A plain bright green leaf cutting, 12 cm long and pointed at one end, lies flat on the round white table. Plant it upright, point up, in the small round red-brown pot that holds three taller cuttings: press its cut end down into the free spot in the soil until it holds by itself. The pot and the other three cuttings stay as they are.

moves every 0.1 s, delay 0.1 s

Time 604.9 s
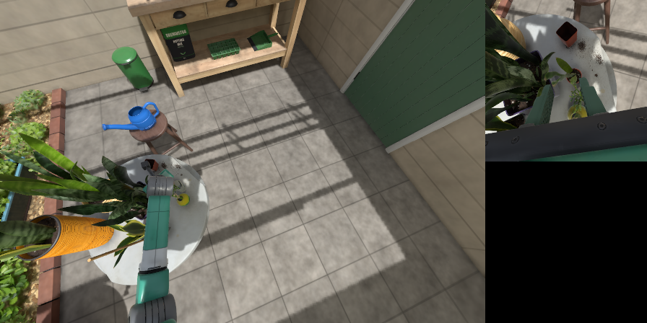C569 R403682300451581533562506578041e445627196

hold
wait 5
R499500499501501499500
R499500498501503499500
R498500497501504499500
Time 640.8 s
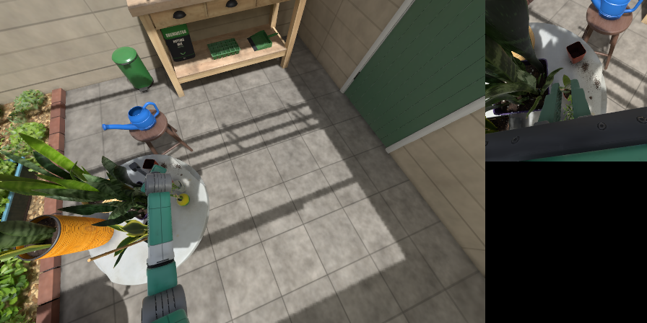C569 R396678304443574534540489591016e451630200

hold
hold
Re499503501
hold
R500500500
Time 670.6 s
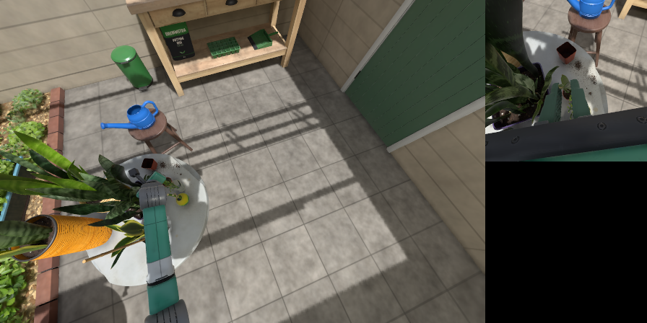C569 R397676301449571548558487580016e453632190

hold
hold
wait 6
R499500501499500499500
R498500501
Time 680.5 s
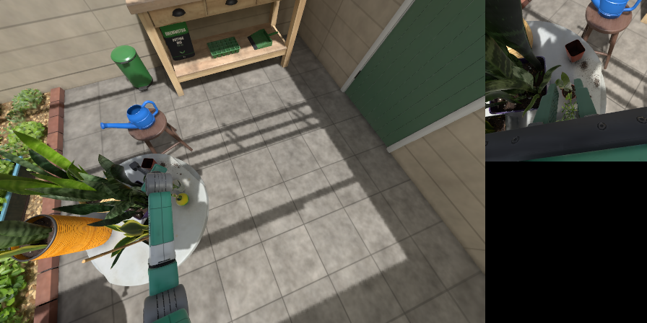C569 R397676304443574535540488591026e452631199

R506493496
R508490495e505506495
R510487494500500500503e507507495
R513485493e508506494
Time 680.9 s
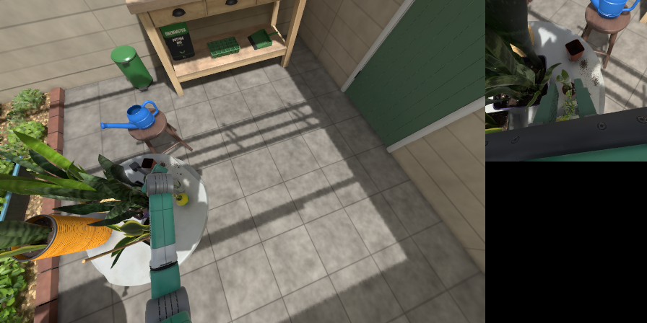C569 R400672303443574535540488591026e453632198

R514483493500500500521e507505495
R517481496e506504497
R520480499500500500528e505503500
R523479503e503501505
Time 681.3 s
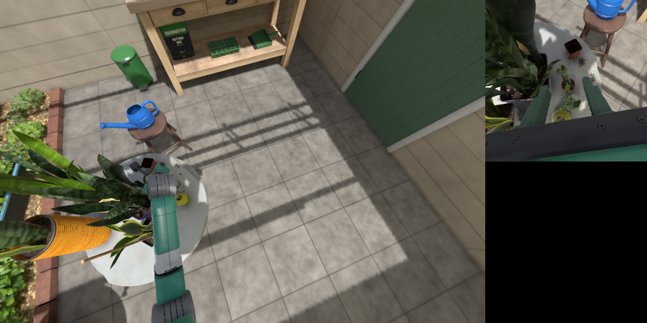C569 R406665300443574535540488591050e456634195

R525479507499499500534e500499509
R527481511e498497513
R527483514500500500512e497496515
R525487515e497496516
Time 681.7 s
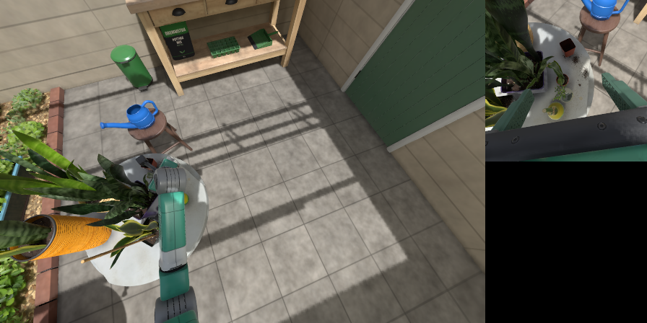C569 R415657302443574534540488591105e457634198

R522490514
R516493511
R510496507
R505499504
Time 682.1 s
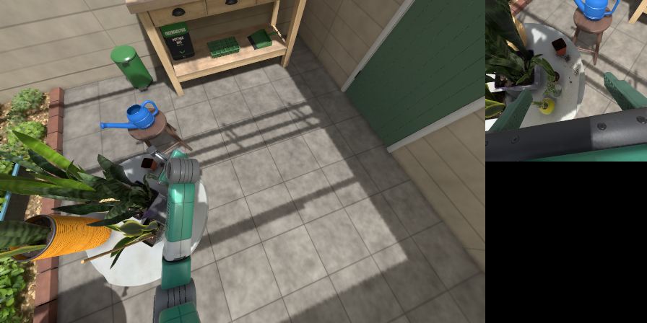C569 R426651308443574535540488591110e456632204

hold
hold
hold
hold
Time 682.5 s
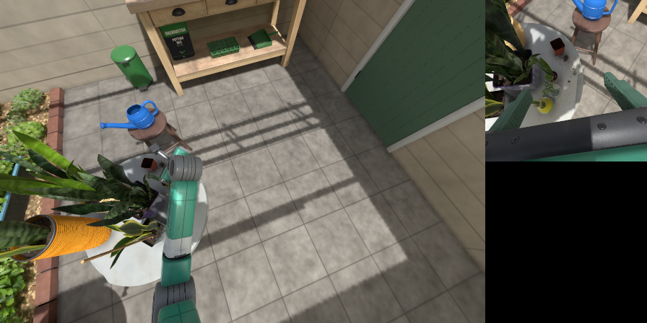C569 R427651309443574535540488591110e455632205

hold
hold
hold
hold
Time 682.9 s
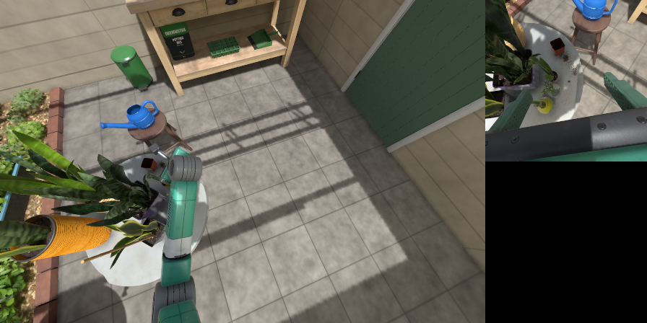C569 R427651309443574535540488591110e455632205

hold
hold
hold
hold
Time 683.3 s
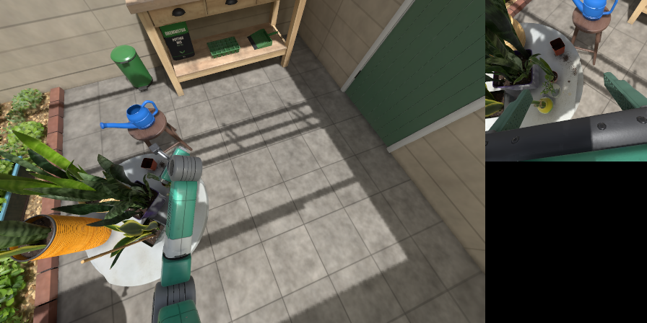C569 R427651309443574535540488591110e455632205

done
